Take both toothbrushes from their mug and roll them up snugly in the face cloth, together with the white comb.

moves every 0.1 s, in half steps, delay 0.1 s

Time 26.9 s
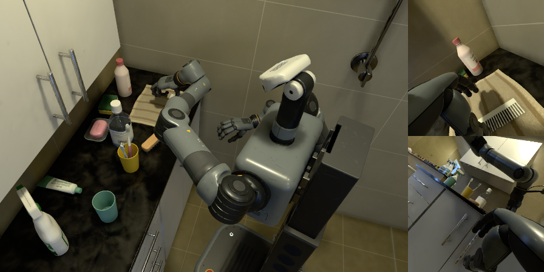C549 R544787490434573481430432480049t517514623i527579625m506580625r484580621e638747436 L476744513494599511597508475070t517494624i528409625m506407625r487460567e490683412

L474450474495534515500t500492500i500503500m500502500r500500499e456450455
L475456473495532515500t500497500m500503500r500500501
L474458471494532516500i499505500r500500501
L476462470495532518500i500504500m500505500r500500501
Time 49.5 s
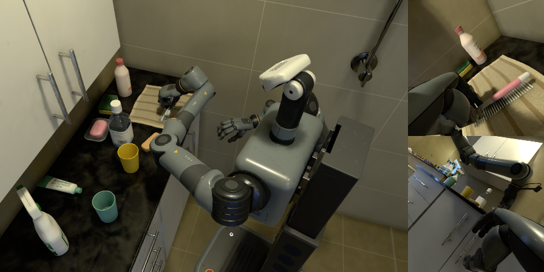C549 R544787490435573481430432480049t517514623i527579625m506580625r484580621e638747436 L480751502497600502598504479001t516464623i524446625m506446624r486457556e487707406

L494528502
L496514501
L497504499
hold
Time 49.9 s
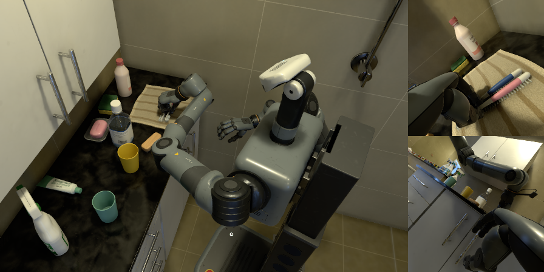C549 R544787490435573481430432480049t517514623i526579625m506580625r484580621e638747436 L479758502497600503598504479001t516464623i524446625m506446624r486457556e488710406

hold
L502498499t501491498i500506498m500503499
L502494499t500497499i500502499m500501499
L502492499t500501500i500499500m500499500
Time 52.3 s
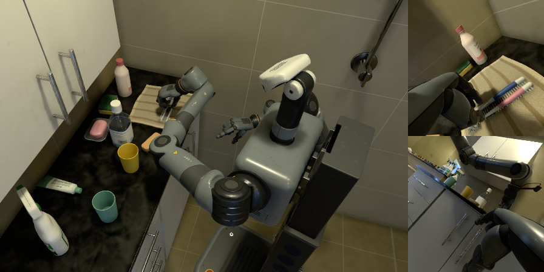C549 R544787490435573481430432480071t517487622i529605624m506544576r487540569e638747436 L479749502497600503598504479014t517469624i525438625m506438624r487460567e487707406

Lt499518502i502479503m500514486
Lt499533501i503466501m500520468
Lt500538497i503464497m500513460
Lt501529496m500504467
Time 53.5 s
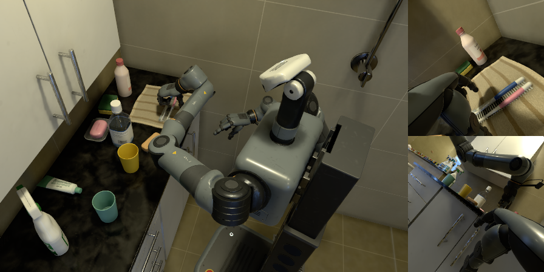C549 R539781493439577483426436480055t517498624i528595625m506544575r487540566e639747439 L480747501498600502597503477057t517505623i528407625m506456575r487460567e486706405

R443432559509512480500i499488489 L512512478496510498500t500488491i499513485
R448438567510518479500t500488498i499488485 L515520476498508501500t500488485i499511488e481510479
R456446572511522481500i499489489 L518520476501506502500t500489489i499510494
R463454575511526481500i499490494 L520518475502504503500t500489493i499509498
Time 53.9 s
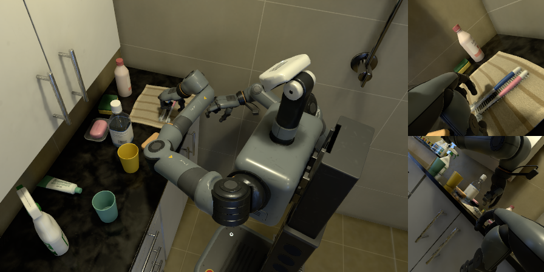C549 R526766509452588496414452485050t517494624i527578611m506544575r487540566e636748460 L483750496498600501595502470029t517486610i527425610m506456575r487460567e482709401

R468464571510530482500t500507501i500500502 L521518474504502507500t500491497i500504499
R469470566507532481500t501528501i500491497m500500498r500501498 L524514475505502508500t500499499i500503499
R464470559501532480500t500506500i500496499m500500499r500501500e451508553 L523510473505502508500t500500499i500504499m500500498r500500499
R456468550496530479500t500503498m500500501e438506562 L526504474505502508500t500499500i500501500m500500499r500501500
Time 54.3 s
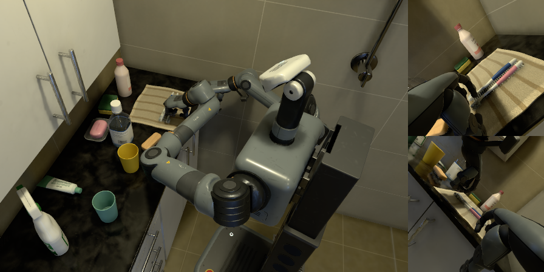C549 R519759524467594508406466504030t517510625i526569608m506544574r487540565e627749473 L488753490492600505595509469020t517480608i526431609m506456575r487460567e480712396

R443470537490526478500t500498493m500500501e427500574 L526504474503504508500t500497500r500500501
R434474524486520478500t500509485e419492577 L522504476502506506500t500499500i500501500r500500501
R442496509486514483500t500511485 L515510483t500498499i500503499m500501499r500499498
R460520500490508488500t500510489 L508514490500502500500t500499500i500501500m500500501r500500499
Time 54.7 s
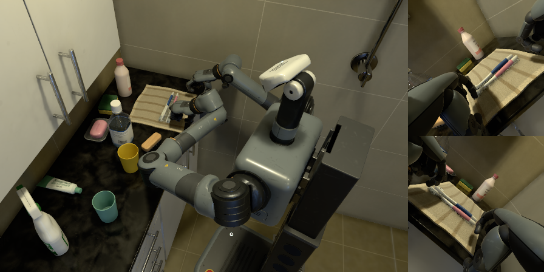C549 R508754529482598505404481519029t517511615i526569609m506544575r487541566e614748485 L493754486488599507593514466018t517478607i526432609m506456574r487460567e479714394

R480520499494504494500t500509495 L504512495i500498500
R494508499t500506500i499492497m500500499r500500499 Li500498501m500500501r500500501
Rt501517495i498482491m500500497r500500497
Rt500502500i500501501m500500501r500499500
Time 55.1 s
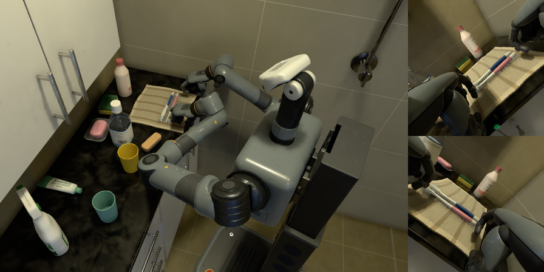C549 R504757529486599501404486523017t517521608i526565607m506544574r487541566e608748489 L493756485488599507593514466017t518477608i526431609m506456575r487460566e479715393

R500502500t500500499m500500501 L500502500
R502520499499498496500 L499520498498502497500
R502538499499498491500r500500501 L499538498494502494500
R500538500t500499501 L497538499
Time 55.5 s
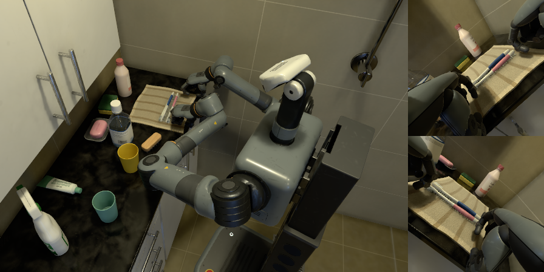C549 R504762529489599501403490522016t517524607i526569609m506544575r487540566e608748489 L493761485490599505593511464017t518477608i526431609m506456575r487460567e479717393

R500528500 L500528500
R502516499 L502516499
hold
hold
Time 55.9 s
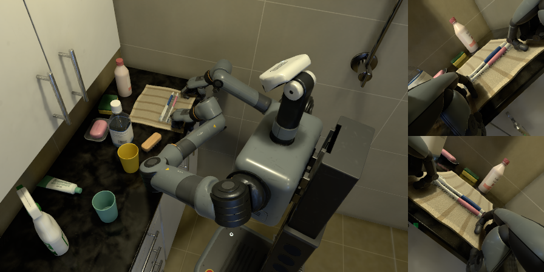C549 R504765529490599501403490522016t517524607i526569609m506544575r487540566e609748488 L493764485491599505593510464016t518476607i526431609m506456575r487460567e480718393

hold
R498504501t500504500i499495499 L496502501t500496500i500505500
R496504501 L494502502
R494504502i500495500 L492504503t500496500i500505500e497496499
R492504503t500503500i499495500 L492504503t500497500i500505500e496492501
R492504503 L492504503i500505500
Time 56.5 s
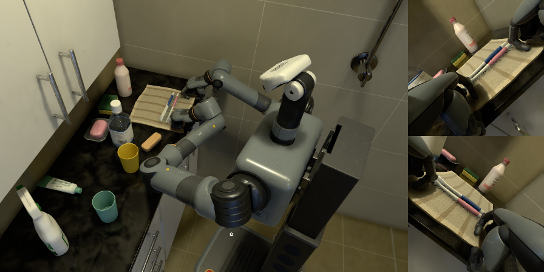C549 R504765529490599501403490522010t517527607i526564609m506544575r487540566e608748488 L492765485491599505593510464011t518473607i525436609m506456575r487460567e479717393

R492504503i500495500 L492504503t500498501i500505500
R494504502t500502500i500495500 L493504500t500497501i500505500
R494504502t500503501 L493504500t500497500i500505500
R494504502i500495500 L491504501t500496500i500505500
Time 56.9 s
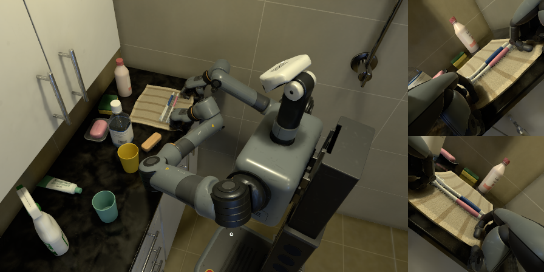C549 R503765529490599501403490522006t517529607i525559609m506544575r487540566e607748488 L491765485491599505593510464006t518471608i525441609m506456575r487460567e479717392

R494504502t500504500i500496500 L491506501i500505500
R494506502t500504500i500496500 Lt500496500i500505500
R495506503t500504500i500496500 L496504501t500496500i500505500
R497504502t500504500i500496500 L496506501t500495500i500500501
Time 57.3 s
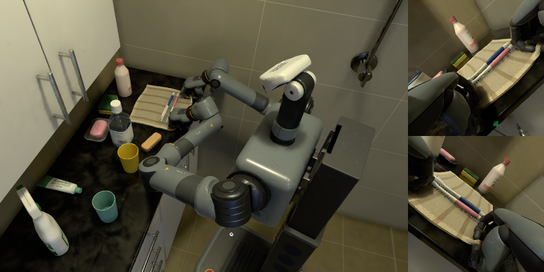C549 R501765529490599501403490522000t517532607i525554608m506544575r487540566e606748489 L490765486491599505593510464001t518468608i525446609m506456575r487460567e479717392

Rt500504500i500496500 L497504499t500495500i500499500
R498496501t500505500i500501500 L497498499t501495498i500504498m500500499r500500499
R497488502t500502499i500498499 L494490499t501492496i499509495m500500497r500500497
R495484503t501507496i499493496m500500498r500501498 L494484502t502489494i499513492
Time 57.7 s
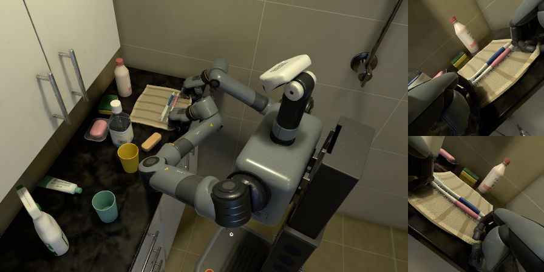C549 R501765529490599501403490522000t517534608i524553609m506544575r487540566e605748489 L490764486491599505593510464000t517465608i525446609m506456575r487459567e478717392

R494480502t502511494i499488493m500500497r500500497 L496480501i499512493m500500497r500500497
R496476501t502512494i499488493 L496478501m500500497r500500497
R494476502m500500497r500500497 L494478502m500500497
R496486501m500500497r500500497 L496486501t502489495m500500497r500500497
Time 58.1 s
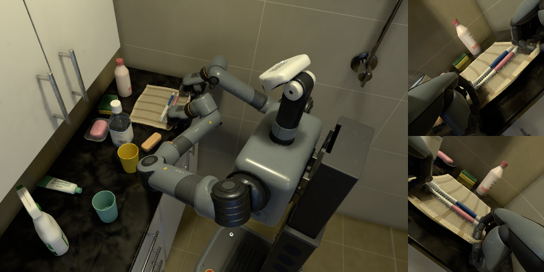C549 R500761530490599501403490522000t517535607i524552608m506544572r487540564e604747491 L488760486491599504593510464000t517464607i524449609m506456571r487459563e478715392

Rm500500497 Li499511493m500500497r500500497
Rm500500497r500500497 Lm500500497
Rm500500497 Lt502488494i499512492m500500497r500499497
R498498501m500500497r500500497 L497498499m500500497
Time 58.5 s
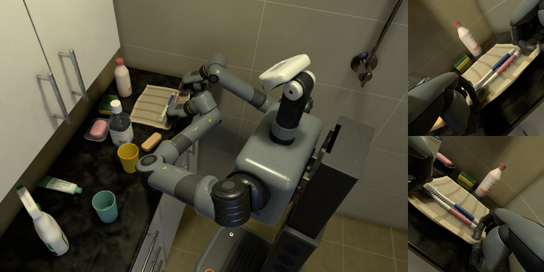C549 R499759530490599501403490522000t517535607i524551609m506544569r487540561e603747492 L488758486491599504593510464000t517464608i524449609m506456567r487459559e477715392

R488494503m500500497r500501498 L488494503
R474490508499500498500m500500497r500501498 L474490508499500498500m500499498r500499499
R459486510498500494500 L459486510497500492500
R448484512500500488500m500501498r500501499 L450484511496500491500r500499499e488480496
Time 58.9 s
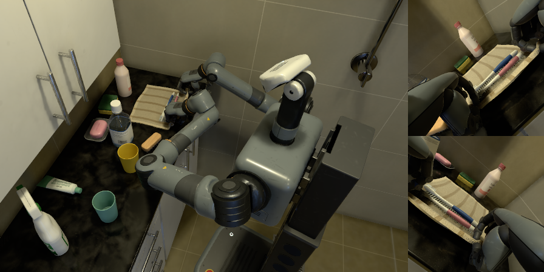C549 R496758531490600500403491522000t517535607i524551609m506544565r487541558e600746493 L485757487491600504593510464000t517464608i524449609m506456564r487458557e477714392

R446492512500500486500r500501499 L446494512492500488500
R448502512499500484500 L451502513492500484500
R460508512497500485500t502512494r500501499 L462506511493500486500
R471508507498500487500 L471508507493500490500
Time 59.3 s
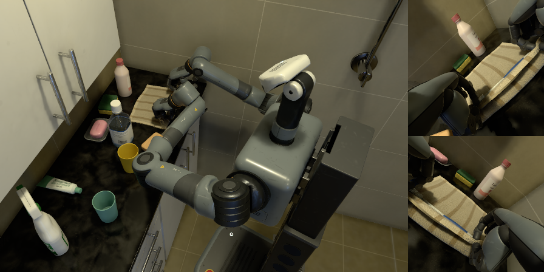C549 R484756534503600500402503522000t517535608i524551609m506545563r487542557e583739501 L473756489503600498593497464000t516464608i524450609m506455564r486457556e476710392

R487504502 L487506502497500495500
L497502499
hold
hold
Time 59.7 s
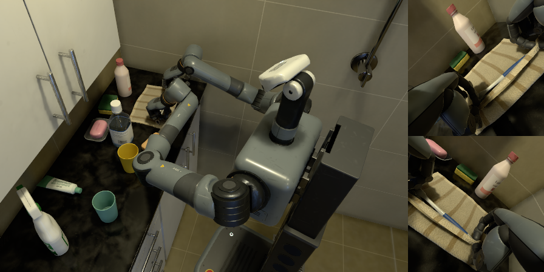C549 R481757534508600499403508522000t517535608i524551608m506545563r486543556e580738502 L470757490506600496593493465000t516464608i524450609m506455564r486457556e476710393

hold
hold
R500500500
Ri499490494 Li499511493
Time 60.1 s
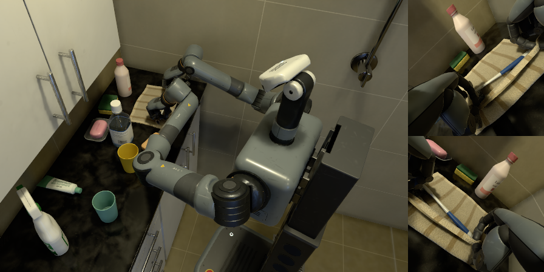C549 R482757534507600499403507522000t517535608i524551608m506545563r486543556e581738501 L470757490506600496593493465000t516464608i524450609m506455564r486457556e476710393

Rt501506497i500497497m500499503r500499503 Lt502494496i500503496m500501503r500501503
Rt501496500i501510500m500500506r500499505 Lt501505500i501490499m500502507r500503506
Rt500489500i501517500m500499510r500497508 Lt501512501i502482500m500501507r500501506
R500500500t500487501i501517501m500500509r500498508 Lt501514502i502482501m500500506r500501506
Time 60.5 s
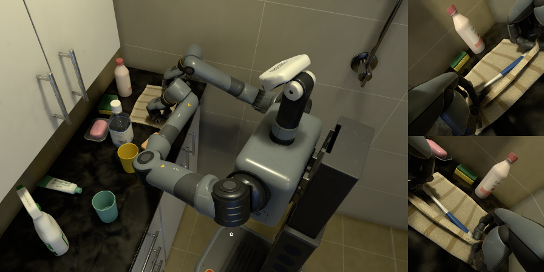C549 R482757534507600499403507522000t517535607i525553608m506544566r487542559e581738501 L470757490506600496593493465000t516464607i524448608m506456566r487459559e476710393

Rr500499505 Lm500499506r500500506
Rt500496500i500504500r500500503 Lt500503499i500496500
Rm500500501 Lr500500502
Rt500501500
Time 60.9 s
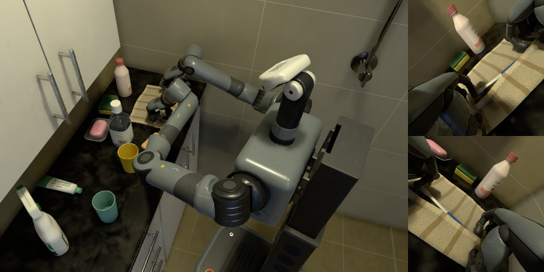C549 R482757534507600499403507522018t517523608i526570609m506544575r487540566e581738501 L470757490506600496593493465018t517477609i526430609m506456574r487460566e476710392

Rt500501500 L500500500
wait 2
R497502499 L498500501
R489500502502500506500 L489500502503500505500
R480496506502500513500 L482498505507500510500
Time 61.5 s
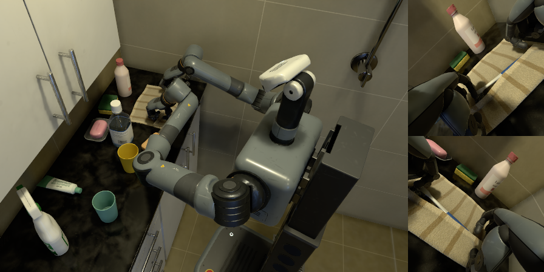C549 R481758534507600499403507522017t517523608i526569609m506544575r487540567e580738501 L470757490506600496593493465017t517476607i526430609m506456575r487460567e476710393

R477498505502500513500 L477498505508500512500
R476498506500500512500 L473498506506500513500
R469496508502500511500 L468496506504500509500
R463494510501500509500 L462494508503500505500
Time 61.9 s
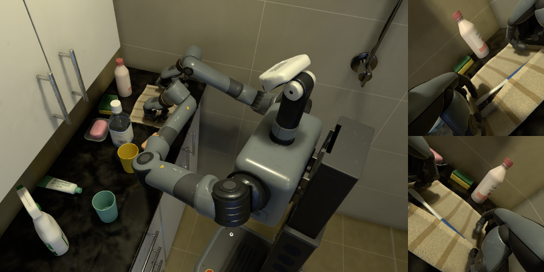C549 R476757535498600500402498522017t517523608i526569609m506544575r487540567e579739500 L465757491497600501593503464017t517476607i526430609m506456575r487460567e475710392

R454494511499500503500 L453492512e497484502
R444494513499500496500 L445494514498500497500
R435500514501500490500 L434500517495500492500
R427508516500502488500 L428506518495500489500
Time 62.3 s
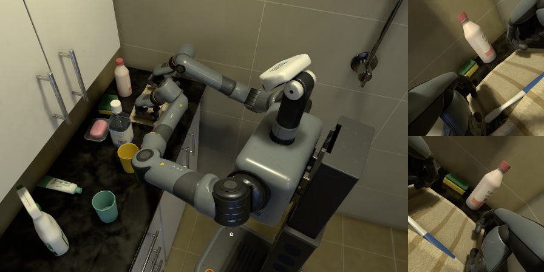C549 R466756538496600500402496522017t517523608i526569609m506544575r487540567e570735501 L455755494496600501593504464017t517476607i526430609m506456575r487460567e475707393

R424510519498502487500 L427508519494500487500
R433510515498500487500 L433510518493500490500
R462504508 L462504511497500495500
R489500502502500499500
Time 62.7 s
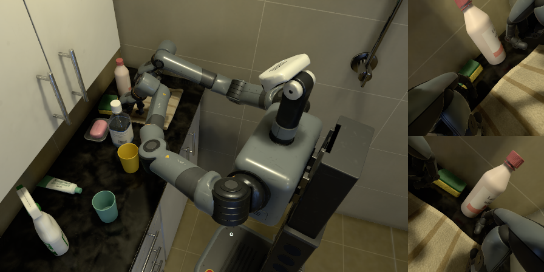C549 R449758541507600498403507522017t517524608i526569609m506544575r487540567e548722499 L438758498506600496593493465017t517476607i526430609m506456575r487460567e482703402

hold
hold
R506520498 L505522497
R509540499 L511540495
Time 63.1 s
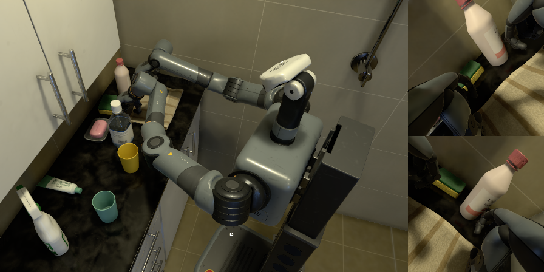C549 R449758541507600499403507522017t517524608i526569609m506544575r487540567e548722499 L438757498506600496593493464017t517476607i526430609m506456575r487460567e482704402

R507540500 L511538498
R504528499 L504528499
R502516499 L500516500
Ri500500501 L499506498
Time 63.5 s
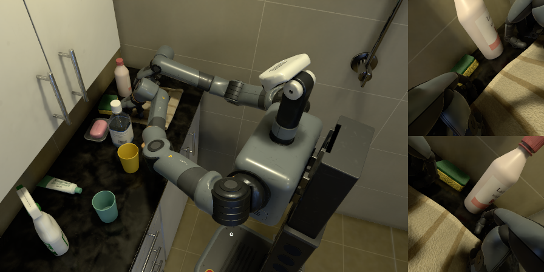C549 R450765542507600499403507522017t517524608i526569608m506544575r487540567e550725498 L440765497506600496593493464017t517476607i526431608m506456575r487460567e482707402

Li500500501
hold
R502508499t501502500i500498501 Lt500498501i500502501
R504508499t500505500i499496500 L502506499t500495501i500504501
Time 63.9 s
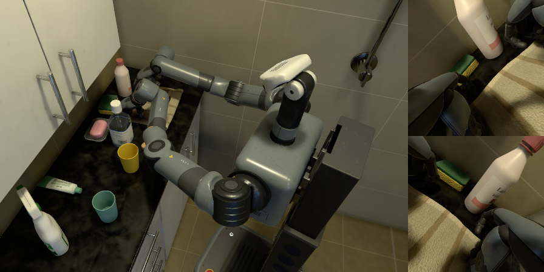C549 R450765541506600499403506522016t517524608i526569609m506544575r487540567e550725498 L440765497506600496593493464016t517476607i526431608m506456575r487460567e483707402

R506506498 L505506497t500495500
R507506500i499495500 L506506498i500505500
R507504500i499496500 L506506498i500505500
R506504498i499496500 L506506498i500505500
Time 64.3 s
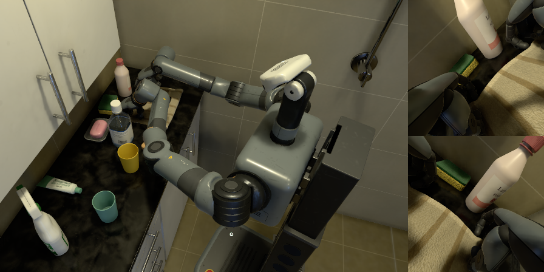C549 R451765541507600499403507522009t517529607i526564608m506544575r487540567e551726498 L440765497506600496593493465010t517472607i526435609m506456575r487460567e482708401

R506506498t500501500i499496500 L506506498t500499500i500505500e495496496
R507506500t500502501i499496501 L508506497t500498501i500505501
R509506499t500502501i499496501 L508506497t500498501
R509506499t500502501i499496500 L506506498t500498501i500504500
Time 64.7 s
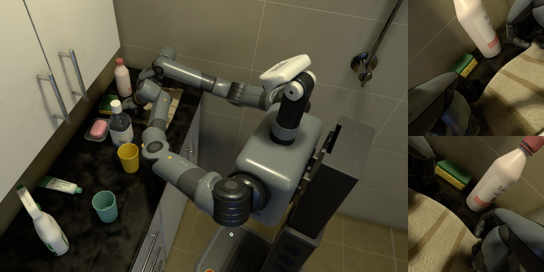C549 R453765541507600499403507522004t517531607i525559609m506544575r487540567e552727499 L442765497506600496593494465004t518469607i525441609m506456575r487460567e481707400

R507506500t500502501i499495500 L506506498t500498501i500505500
R507506500t500502501i499495500 L506506498t500497501i500505500
Rt500503501i500495500 L506506498t500497501i500505500
Rt500503501i500495500 Lt500497500i500505499
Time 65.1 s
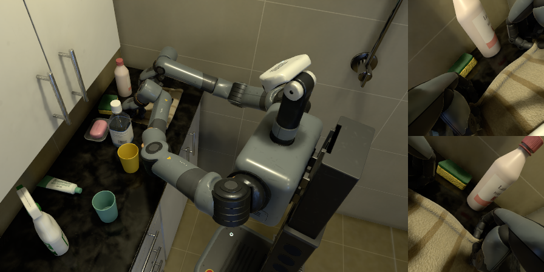C549 R454765540507600499403507522000t517535607i525554609m506544575r487540567e554728499 L443765496506600496593493465000t518465607i525446610m506456575r487460567e481708400

R503506501t500503500i500495499 L502506499t500496500i500501499
R503500501t500499500i500499499 L502500499t499500500i500502499
R506492501t501505498i500494497m500500499r500500499 L503492498t500496498i499506497m500500498r500500499
R507486500t501510496i499491494m500500497r500500497 L503484498t501492496i499511494m500500497r500500497
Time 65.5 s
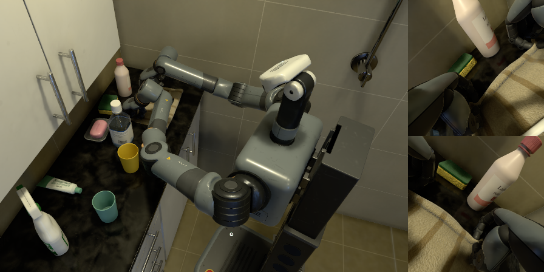C549 R454765540507600499403507522000t517535608i524553610m506544575r487540567e554728499 L443764496506600496593493464000t517465608i525445610m506456575r487460567e480708399

R506480498t502513494i499488492 L506480498t502488494i499512492
R506476498m500500497r500500497 L506478498m500500497r500500497
R506476498m500500497r500500497 L506476498i499511493m500500497r500500497
R504486499m500500497r500500497 L503486498m500500497r500500497
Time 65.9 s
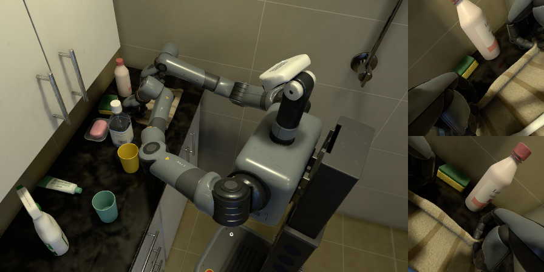C549 R456760540507600499403507522000t517536607i524552609m506544572r487540563e555728500 L445760496506600496593493465000t517464607i524448609m506456572r487460563e479706399

Rm500500497r500500497 Lm500500497r500500497
R500498500m500500497r500500497 L500500500m500500497r500500497
Rm500500497 Lm500500497
Rm500500497r500501498 Lm500500497r500499497
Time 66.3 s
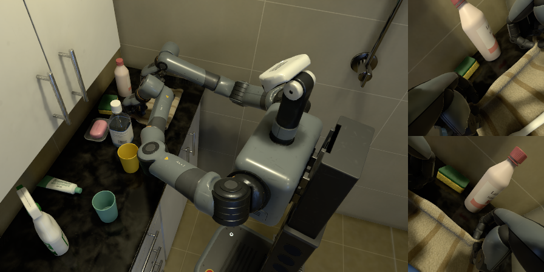C549 R456759540507600499403507522000t517536607i524552609m506544568r487540560e556728500 L445759496506600496593493465000t517464607i524448609m506456568r487459559e479706398

Rm500500497r500501498 Lm500500497
R504492499m500500497 L503490498m500500497
R512476497501500502500m500501498r500501499 L512474497501500502500m500499498r500499499
R523458495501500504500r500501499 L523458495502500503500
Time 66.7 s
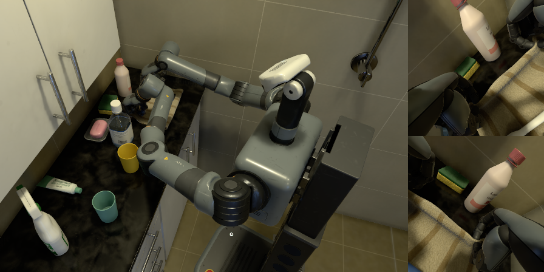C549 R457758540507600499403507522000t517536607i524552609m506544564r487541557e556728501 L445757496506600496593493465000t517464607i524448609m506456564r487459557e478705398

R535444491501500504500 L534444490503500505500r500499499
R547442488500500507500r500501499 L544442488503500505500e481484479
R558450486500500507500 L557452484503500505500e485488484
R560462485501500504500 L560464485502500503500e490492488
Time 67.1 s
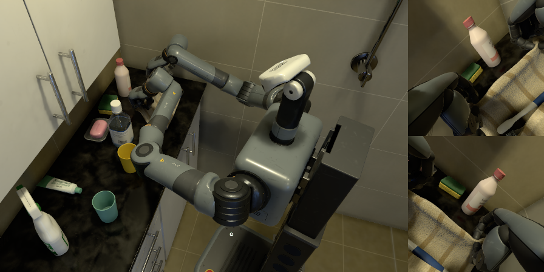C549 R465746538502600500403502522000t517536607i524552609m506545564r486542556e563730503 L454746494502600499593498464000t517464607i524448609m506455564r486457556e475703394

R558470486499500503500 L555472486502500503500
R553480487499500503500 L552478488
R550486489499500503500 L549486487501500502500
R550496489499498503500 L551496486501502504500
